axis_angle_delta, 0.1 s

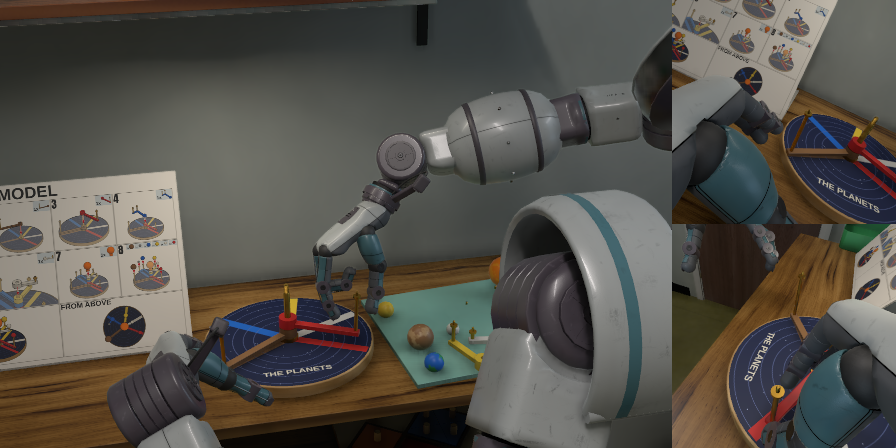R 584 318 91, -37 -2 -93, -2 100 -1, 24, tips 22 27 153, 22 89 155, 9 54 93. L 416 534 104, 47 -63 -62, -82 -57 -6, 119, tips 21 14 152, 30 -130 154, 6 -130 154. Base. Camera -573 572 757, 90 -18 -40, -20 -98 -2

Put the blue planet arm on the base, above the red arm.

right position: 0.9 -0.3 1.7; rotation: -0.81 0.55 0.20 0.1; gripper: 2.3; thumb: 0.0 0.0 0.0; index: 0.0 0.0 0.0; middle: 0.0 0.0 0.0
left position: 0.0 0.0 0.0; thumb: 0.0 0.0 0.0
